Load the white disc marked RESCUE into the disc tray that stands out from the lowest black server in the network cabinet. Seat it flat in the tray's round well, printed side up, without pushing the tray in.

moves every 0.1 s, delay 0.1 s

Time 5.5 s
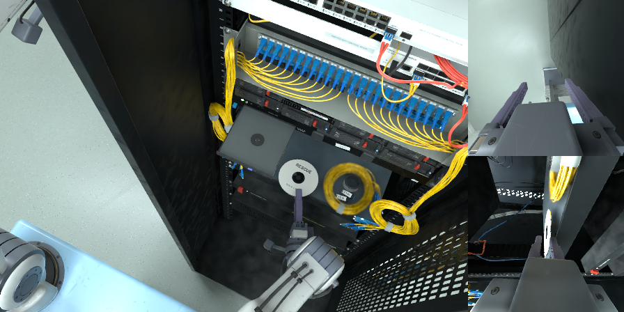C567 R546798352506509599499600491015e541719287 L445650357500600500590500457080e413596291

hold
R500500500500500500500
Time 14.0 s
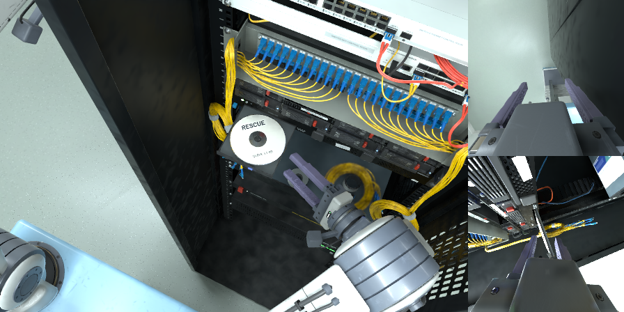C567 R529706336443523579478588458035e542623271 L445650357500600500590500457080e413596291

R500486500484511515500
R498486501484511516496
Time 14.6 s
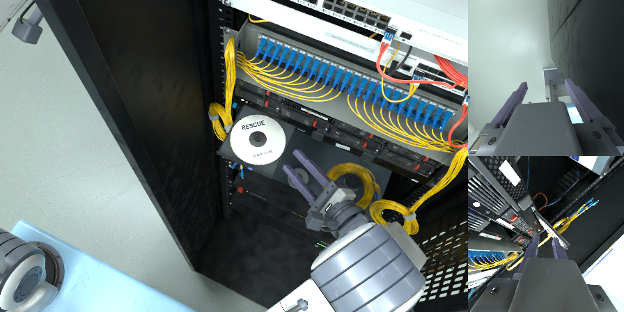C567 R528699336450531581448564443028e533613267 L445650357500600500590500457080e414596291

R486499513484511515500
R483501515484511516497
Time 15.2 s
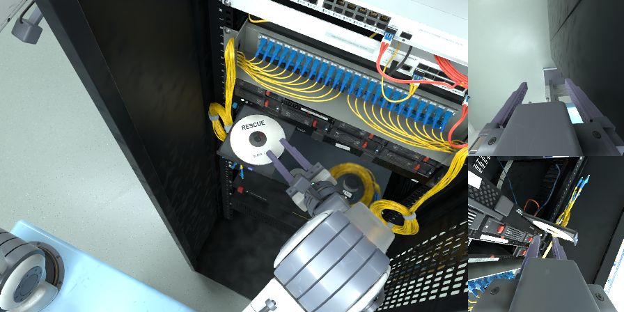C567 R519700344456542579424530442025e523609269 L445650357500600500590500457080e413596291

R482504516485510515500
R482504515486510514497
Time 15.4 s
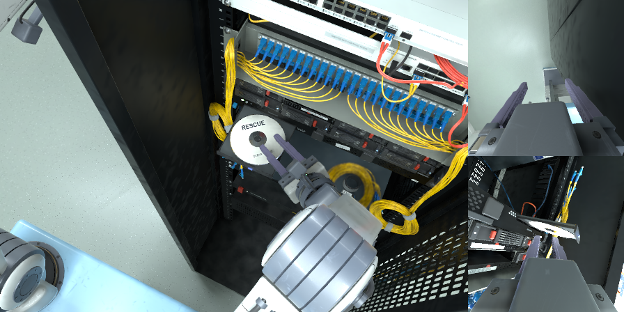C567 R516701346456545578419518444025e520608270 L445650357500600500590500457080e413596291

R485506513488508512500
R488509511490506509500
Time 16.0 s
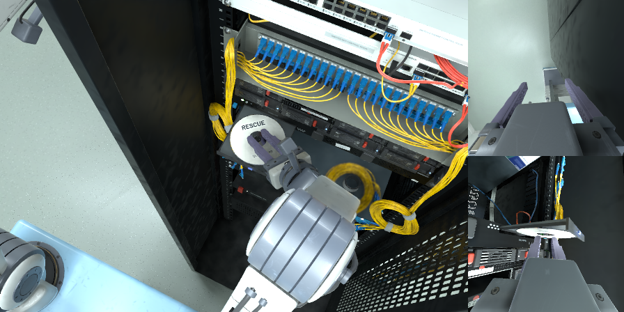C567 R511705351457550575413500451022e518609275 L445650357500600500590500457080e413596291

hold
hold
hold
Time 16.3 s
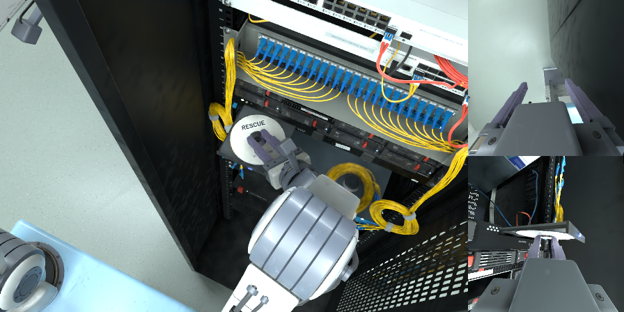C567 R511705351457549576413500451022e518609275 L445650357500600500590500457080e413596291

R500504499
R499507500
R500509500
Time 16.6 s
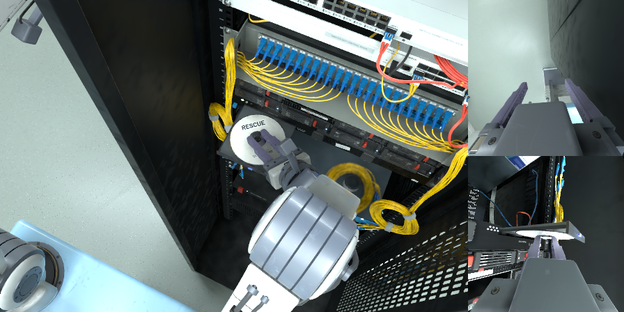C567 R511705351457549576413500451022e518609275 L445650357500600500590500457080e413596291

R500512499
R500514499
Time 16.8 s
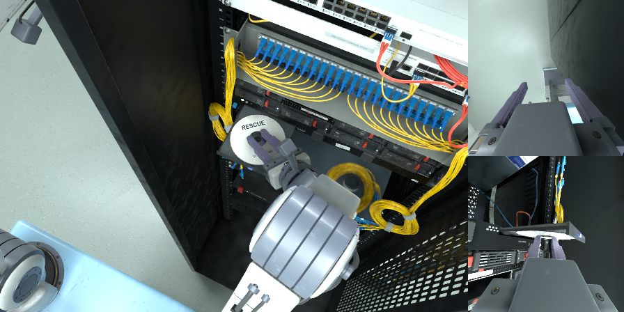C567 R511705351457548576413500451022e519610275 L445650357500600500590500457080e413596291

R500516498
R499516498
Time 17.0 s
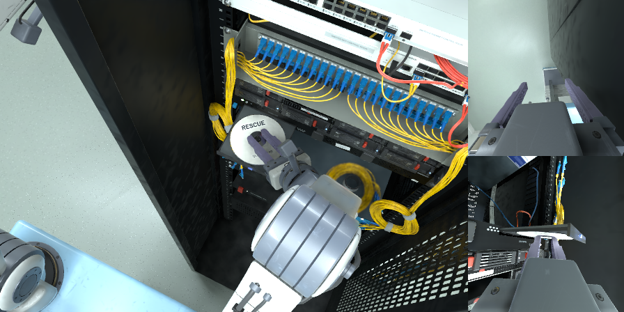C567 R512706351457547577413501451022e519610276 L445650357500600500590500457080e413596291

hold
hold
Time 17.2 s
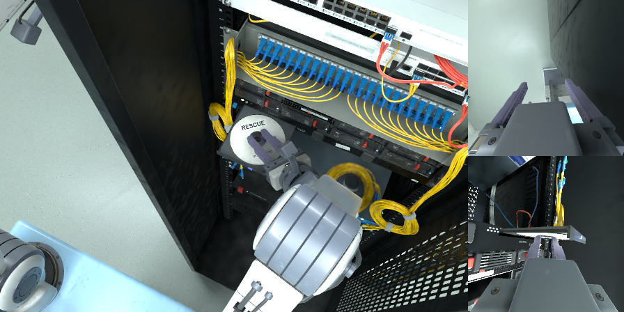C567 R511706351456546577413501451022e520611276 L445650357500600500590500457080e413596291

hold
R499509498
R500503498
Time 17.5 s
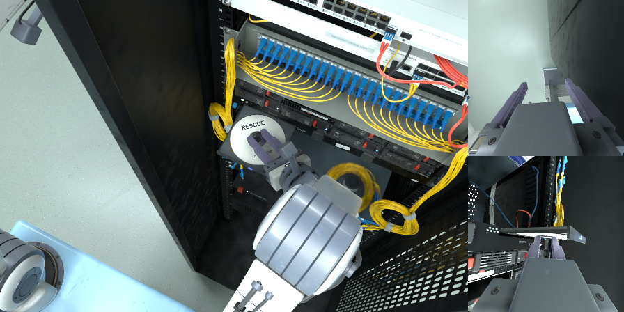C567 R511706351456546577413500451022e519611276 L445650357500600500590500457080e413596291

R501497496
R503492492
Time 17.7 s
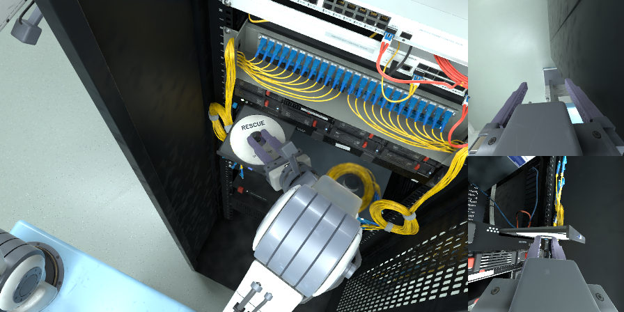C567 R512706351457548576413500451022e519610275 L445650357500600500590500457080e413596291

R509492483
R513494475
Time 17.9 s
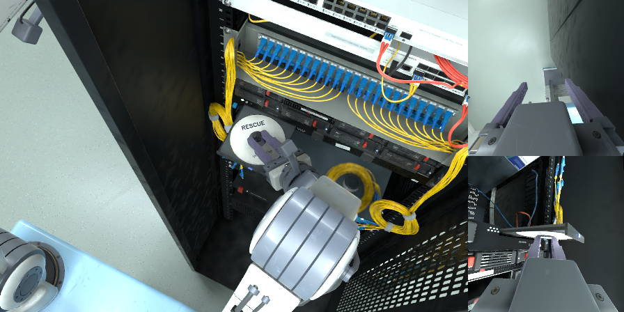C567 R512704350457549576413500451022e518608273 L445650357500600500590500457080e414597291

R515500474
R512503478
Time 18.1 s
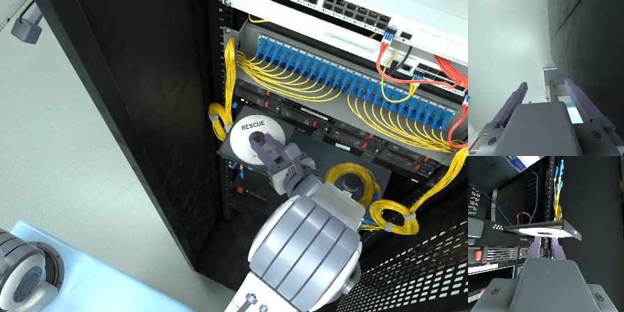C567 R515704345457550575413500451022e519607270 L445650357500600500590500457080e414596291

R508506486
R504508493
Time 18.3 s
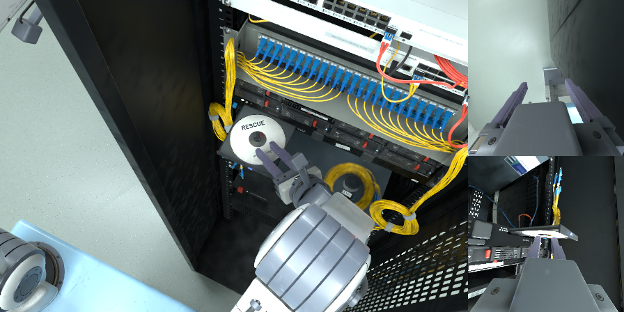C567 R517704342457550575413500451022e521607269 L445650357500600500590500457080e413596291

R501508497
hold
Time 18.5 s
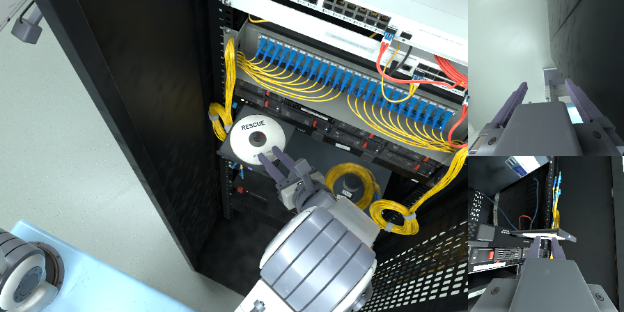C567 R517705341457550575413500450022e522608269 L445650357500600500590500457080e413596291

hold
hold
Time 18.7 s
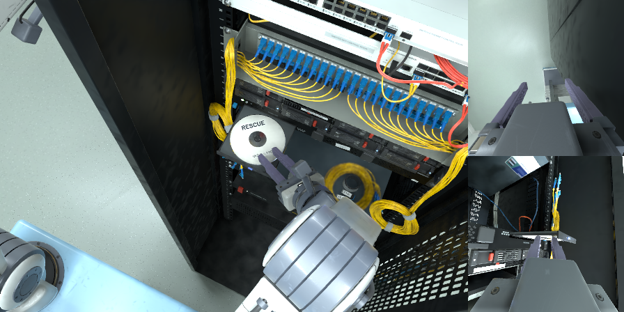C567 R517706341457549576413500451022e522608269 L445650357500600500590500457080e413596291

hold
R501494499
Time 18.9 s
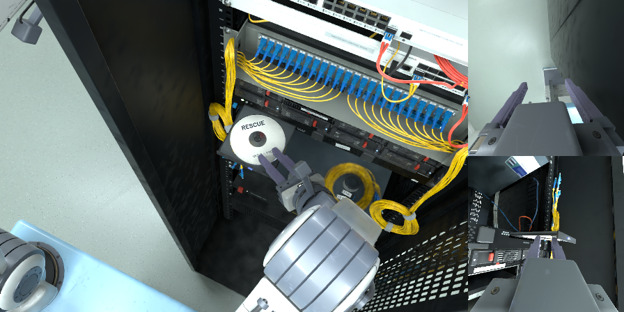C567 R517706341457549576413500451022e522608269 L445650357500600500590500457080e413596291

R502486496499500500507
R508480485
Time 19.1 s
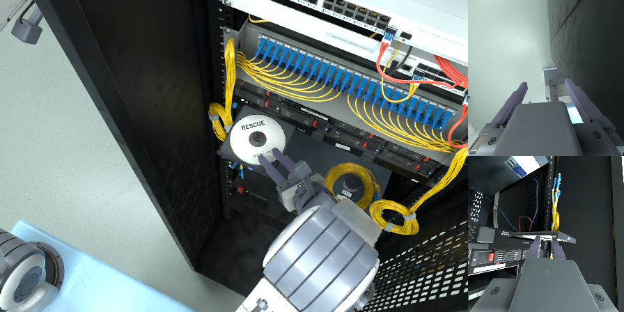C567 R517704340457550575413500451029e521607268 L445650357500600500590500457080e413596291

R513481471500500500508
R519484460
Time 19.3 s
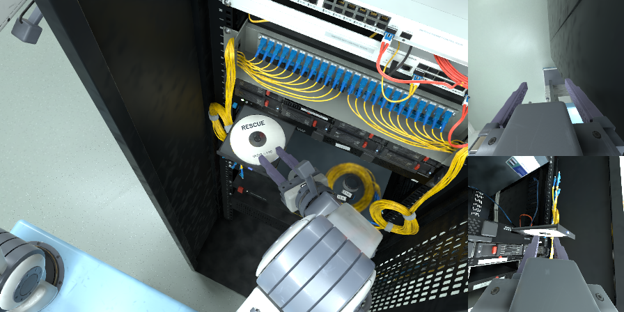C567 R519701337457550575413500451037e520605264 L445650357500600500590500457080e414596291

R520486456500500500503
R517489462
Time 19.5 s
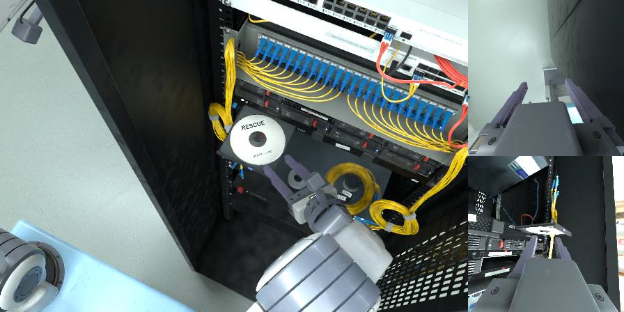C567 R523698329457550576413500451040e520603259 L445650357500600500590500457080e414596291

R512493472
R507496484
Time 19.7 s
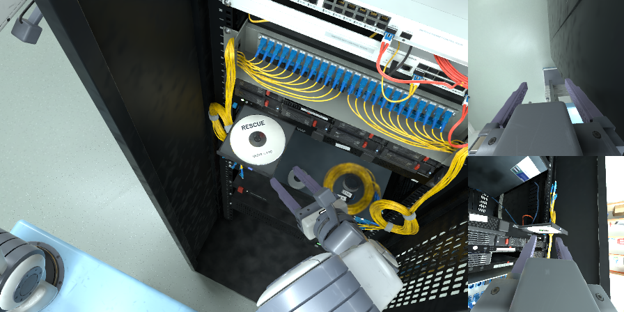C567 R525697324457550576413500451040e520602255 L445650357500600500590500457080e413596291

R504498492
hold
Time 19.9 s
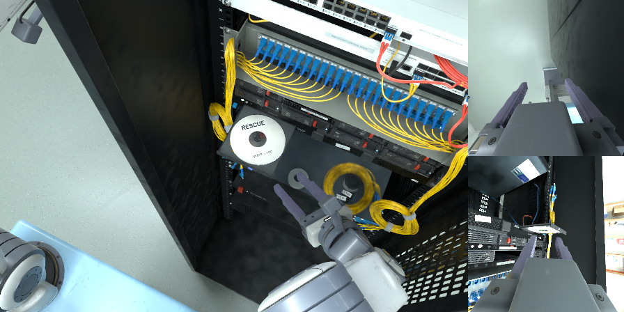C567 R526696322457550575413500451040e520602254 L445650357500600500590500457080e413596291

hold
hold
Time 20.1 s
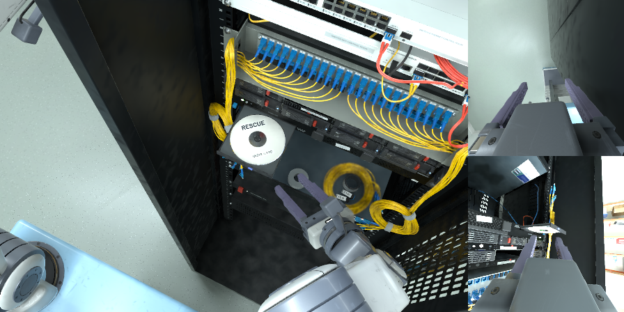C567 R526696322457550575413500451040e520602254 L445650357500600500590500457080e413596291

hold
hold
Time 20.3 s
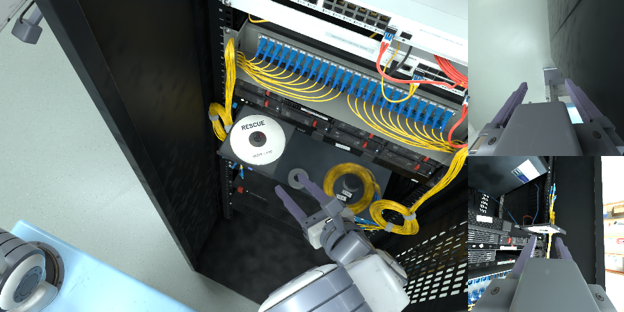C567 R526696322457550575413500451040e520602254 L445650357500600500590500457080e413596291

hold
hold
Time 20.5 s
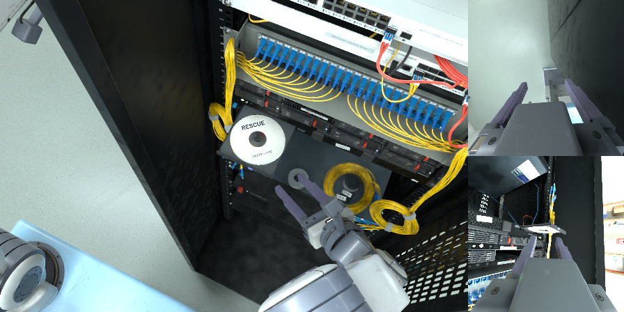C567 R527696322457550575413500451040e520602254 L445650357500600500590500457080e413596291

hold
hold
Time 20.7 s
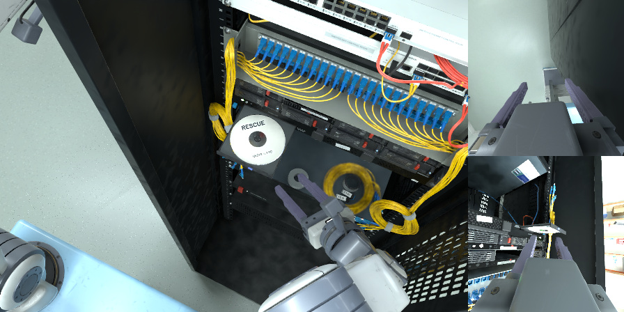C567 R527696322457550575413500451040e520602254 L445650357500600500590500457080e413596291

done
